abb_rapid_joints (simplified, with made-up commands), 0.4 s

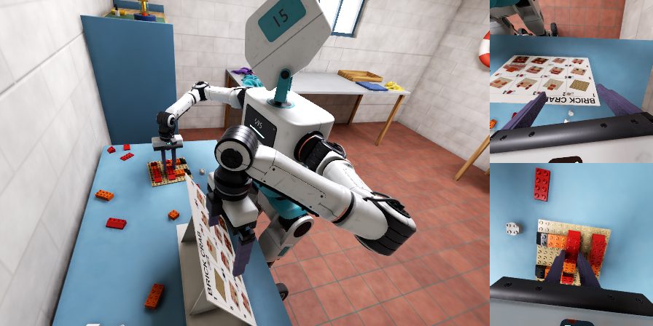R joints 64 68 -77 112 -103 83 -44, 400 -330 802, 0 0 -100, 100 -5 0, 31. L joints 114 63 -89 101 -74 110 -139, 420 340 1070, 0 0 -100, 0 100 0, 128. Torso joints 334. Base. Camera 583 623 1533, -44 -68 -58, -88 47 12
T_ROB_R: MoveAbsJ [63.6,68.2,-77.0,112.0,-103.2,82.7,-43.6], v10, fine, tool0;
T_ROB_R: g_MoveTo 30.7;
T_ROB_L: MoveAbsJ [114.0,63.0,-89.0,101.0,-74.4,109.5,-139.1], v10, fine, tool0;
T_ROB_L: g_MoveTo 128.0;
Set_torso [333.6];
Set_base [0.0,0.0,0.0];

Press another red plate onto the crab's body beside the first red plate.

T_ROB_R: MoveAbsJ [62.2,67.4,-77.8,110.9,-104.6,81.1,-43.5], v20, fine, tool0;
T_ROB_R: g_MoveTo 21.1;
T_ROB_L: MoveAbsJ [114.0,62.6,-89.1,100.6,-74.5,109.6,-139.1], v10, fine, tool0;
Set_base [-0.2,0.0,0.0];
